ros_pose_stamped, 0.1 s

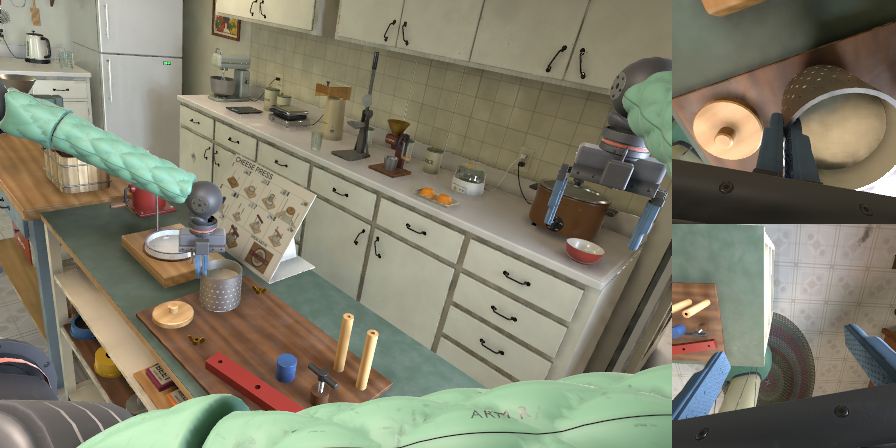R 740 -573 515, 0 0 -100, 0 -100 0, 110. L 744 219 100, 0 0 -100, 69 -72 0, 4. Base. Camera -30 -499 749, 83 38 -41, 48 -87 15
right_pose: {position: {x: 0.7401, y: -0.5728, z: 0.5146}, orientation: {x: 1.000, y: 0.000, z: 0.000, w: 0.001}}
right_gripper: {position: 0.1100}
left_pose: {position: {x: 0.7440, y: 0.2192, z: 0.1003}, orientation: {x: 0.928, y: 0.373, z: -0.002, w: 0.000}}
left_gripper: {position: 0.0042}
base: {forward: 0.0000, left: 0.0000, turn_left: 0.000}

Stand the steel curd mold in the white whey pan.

right_pose: {position: {x: 0.7402, y: -0.5729, z: 0.5145}, orientation: {x: 1.000, y: 0.000, z: -0.001, w: 0.001}}
left_pose: {position: {x: 0.7435, y: 0.2195, z: 0.1072}, orientation: {x: 0.928, y: 0.373, z: -0.001, w: 0.000}}
left_gripper: {position: 0.0000}
base: {forward: 0.0001, left: -0.0001, turn_left: 0.000}
